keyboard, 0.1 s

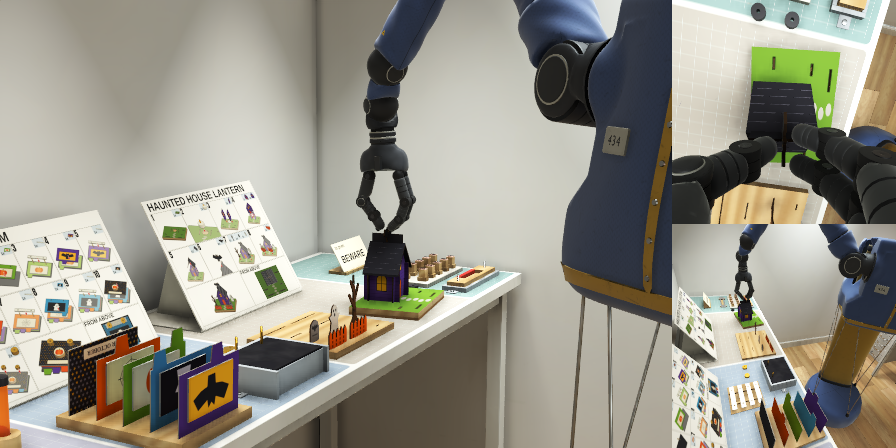R 114 370 2243, 5 100 -2, 93 -6 -36, 12, tips 0 -18 177, 15 16 178, -15 16 178. Base. Camera 551, 0 17 99, 100 0 0

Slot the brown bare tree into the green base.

> r9
